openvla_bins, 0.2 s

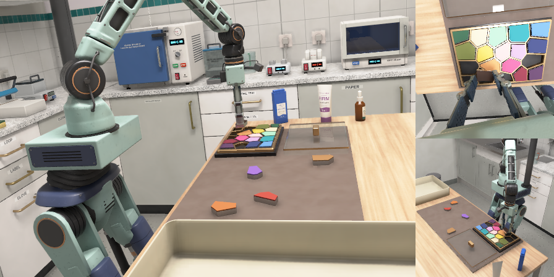R 110 -73 1511, 12 95 28, -7 29 -95, 45. Base. Camera 447, -12 -95 -27

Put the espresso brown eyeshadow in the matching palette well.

123 125 155 126 119 124 78 128 128 128
